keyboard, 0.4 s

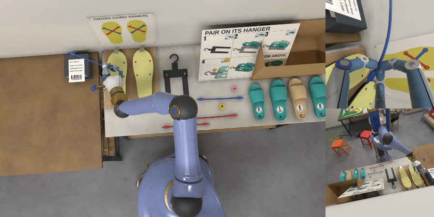R -259 1255 422, -35 35 87, 62 -61 50, 4, tips 0 -13 133, 7 5 133, -7 5 132. Base. Camera 2160, -1 98 18, 100 1 0

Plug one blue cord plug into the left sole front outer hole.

> a25 f40 w52 i2 e4 j18 x4
